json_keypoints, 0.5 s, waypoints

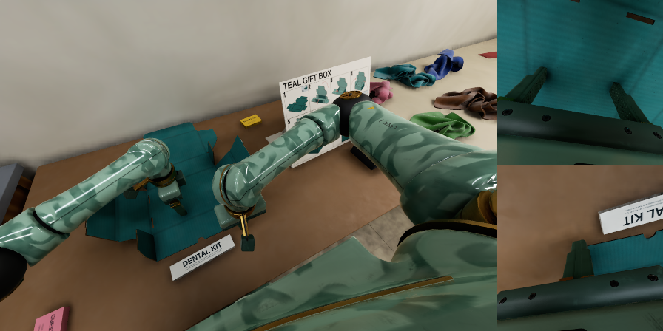R 317 -86 47, 0 -1 -100, 1 100 -1, 0. L 492 62 15, 0 -1 -100, 100 1 0, 99. Base. Head -25 52. Camera 157 -32 526, 56 -26 -79, -42 -91 0
{"right": {"points": [316.9, -85.6, 167.5, 317.1, -96.4, 47.5, 317.2, -76.4, 47.4]}, "left": {"points": [492.2, 63.7, 134.8, 551.9, 63.3, 14.8, 432.6, 61.5, 14.9]}, "base": [0.0, 0.0, 0.000], "head": [-0.435, 0.908]}

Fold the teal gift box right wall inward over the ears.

{"right": {"points": [335.3, -89.6, 166.0, 335.6, -100.4, 46.1, 335.5, -80.4, 46.0]}, "left": {"points": [492.7, 64.5, 121.4, 551.6, 63.9, 0.9, 431.7, 61.8, 1.9]}, "base": [-0.1, -0.1, 0.000], "head": [-0.433, 0.908]}
